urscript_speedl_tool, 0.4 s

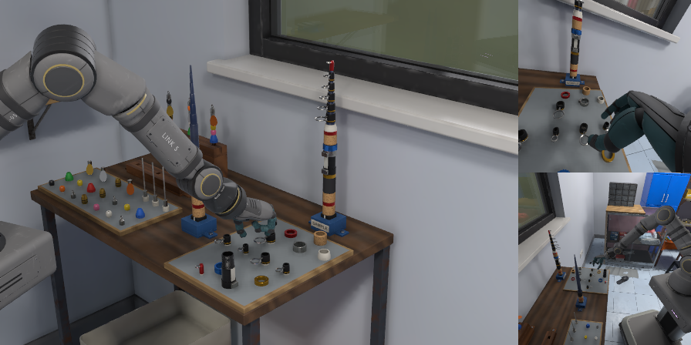R -18 645 1265, -7 88 47, 99 1 13, 21, tips 13 16 104, 13 63 105, 6 37 62. Base. Camera 748, -1 38 92, 100 2 0

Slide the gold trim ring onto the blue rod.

speedl(in_tool([-0.110, -0.034, 0.016, 0.04, -0.04, -0.05]), a=5)
rq_move(187)
set_thumb([0.000, 0.000, 0.000])
set_index([0.000, 0.000, 0.000])
set_middle([0.000, 0.000, 0.000])
set_base([0.000, 0.000, 0.000])
